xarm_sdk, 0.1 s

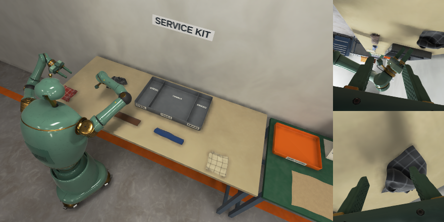R 617 -90 91, 44 10 -89, 22 95 22, 71. L 508 217 196, 0 -88 -48, 100 0 0, 51. Base. Camera -358 -900 1287, 60 17 -78, 35 -93 7
right.set_servo_cartesian([616.8, -90.1, 91.4, 166.3, 23.1, 161.3])
right.set_gripper_position(552)
left.set_servo_cartesian([508.4, 217.0, 195.5, 179.9, 61.4, 89.7])
left.set_gripper_position(390)
base.move(0.0, 0.0, 0.0)

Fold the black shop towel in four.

right.set_servo_cartesian([617.6, -96.6, 89.7, 160.5, 18.4, 152.7])
left.set_servo_cartesian([508.4, 216.6, 195.6, 179.9, 61.3, 89.7])
base.move(0.1, -0.2, 0.0)
